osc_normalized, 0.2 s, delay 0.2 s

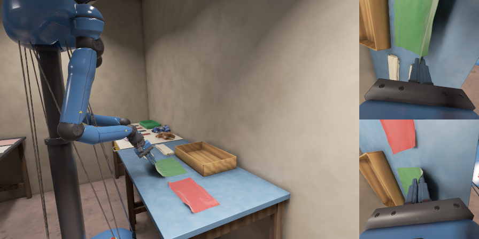R 345 -113 111, 51 0 -86, -86 0 -51, 6. L 347 147 110, 51 0 -86, -86 0 -51, 2. Base. Camera 92 -1197 541, 36 92 -17, 93 -37 -4

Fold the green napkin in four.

[-0.088, -0.003, -0.096, 0.000, 0.000, 0.000, 0.98, -0.092, -0.002, -0.097, 0.000, 0.000, 0.000, 0.93, 0.000, 0.000, 0.000]
